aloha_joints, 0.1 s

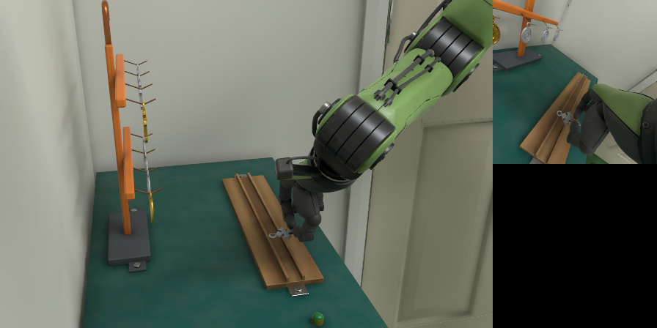R joints 10 33 76 -113 126, 355 -495 42, -2 -5 -100, -76 -65 5, 1, tips 18 35 106, 19 57 108, 7 45 63, -11 43 56. Torso joints 779. Camera 985 -278 438, -83 -39 -40, -42 91 0
[0.177, 0.570, 1.325, -1.966, 2.200, 0.02, 0.018, 0.035, 0.106, 0.019, 0.057, 0.108, 0.007, 0.045, 0.063, -0.011, 0.043, 0.056, 0.779]

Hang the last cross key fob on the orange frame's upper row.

[0.145, 0.597, 1.410, -1.988, 2.228, 0.00, 0.018, 0.041, 0.103, 0.020, 0.051, 0.104, 0.007, 0.044, 0.063, -0.011, 0.043, 0.056, 0.779]
